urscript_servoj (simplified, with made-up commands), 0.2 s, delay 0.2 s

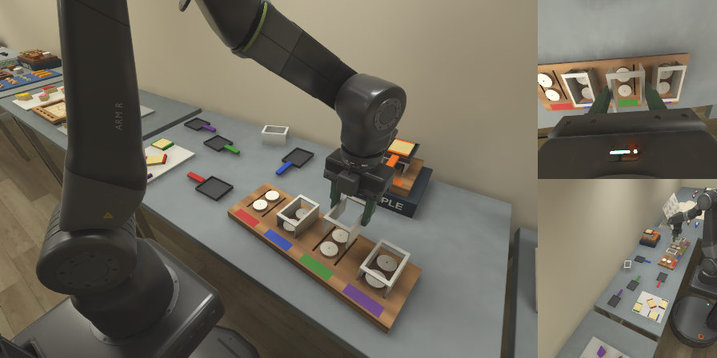R joints 29 31 95 0 54 -24, 413 -273 120, 0 0 -100, -10 -100 0, 58. Torso joints 500. Base. Camera 26 -385 512, 60 50 -62, 60 -80 -5
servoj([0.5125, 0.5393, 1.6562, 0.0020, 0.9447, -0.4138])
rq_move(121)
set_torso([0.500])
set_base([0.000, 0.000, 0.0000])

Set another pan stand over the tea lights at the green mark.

servoj([0.5042, 0.5771, 1.7409, 0.0033, 0.8240, -0.3981])
rq_move(135)
